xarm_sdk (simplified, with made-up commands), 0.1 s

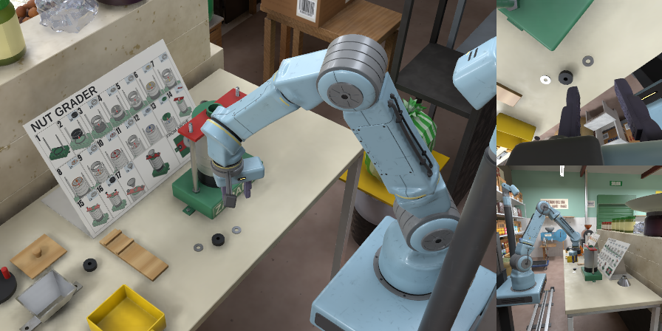R 444 171 108, 0 1 -100, -55 -83 -1, 38. Base. Camera -158 844 1091, 45 -55 -70, -78 -63 0
arm.set_servo_cartesian([444.3, 170.6, 108.2, -179.7, 0.2, -33.7])
arm.set_gripper_position(453)
base.move(0.0, 0.0, 0.0)

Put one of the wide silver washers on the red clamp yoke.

arm.set_servo_cartesian([433.1, 179.7, 64.4, -179.7, 0.2, -29.7])
base.move(0.0, -0.2, 0.0)
